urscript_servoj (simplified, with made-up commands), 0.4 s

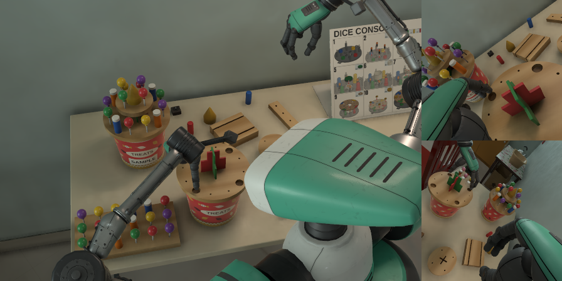R joints 143 72 -91 82 124 -99 -38, 479 -370 357, -1 0 -100, 49 87 -1, 22, tips 15 28 125, 24 65 126, 7 65 126, -10 40 66, -22 40 59. L joints 110 40 -78 120 74 -77 54, 482 6 188, -4 -4 -100, -88 47 2, 96, tips 15 12 123, 24 -106 124, 6 -106 125, -10 -40 66, -21 -39 59. Torso joints 142. Base. Camera -137 486 1126, 51 -45 -73, -66 -75 0
right: servoj([2.4889, 1.2645, -1.5871, 1.4256, 2.1688, -1.7289, -0.6625])
right: rq_move(196)
right: set_thumb([0.015, 0.028, 0.125])
right: set_index([0.024, 0.065, 0.126])
right: set_middle([0.007, 0.065, 0.126])
right: set_ring([-0.010, 0.040, 0.066])
right: set_little([-0.022, 0.040, 0.059])
left: servoj([1.9148, 0.7037, -1.3545, 2.0860, 1.2905, -1.3466, 0.9427])
left: rq_move(0)
left: set_thumb([0.015, 0.012, 0.123])
left: set_index([0.024, -0.106, 0.124])
left: set_middle([0.006, -0.106, 0.125])
left: set_ring([-0.010, -0.040, 0.066])
left: set_little([-0.021, -0.039, 0.059])
set_torso([0.142])
set_base([0.000, 0.000, 0.0000])

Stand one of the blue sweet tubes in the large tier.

right: servoj([2.4888, 1.2627, -1.5873, 1.4257, 2.1686, -1.7283, -0.6611])
right: set_little([-0.021, 0.040, 0.059])
left: servoj([1.8790, 0.7925, -1.3098, 2.0248, 1.3945, -1.2746, 0.6369])
left: rq_move(66)
left: set_thumb([0.015, -0.005, 0.125])
left: set_index([0.023, -0.089, 0.126])
left: set_middle([0.006, -0.092, 0.125])
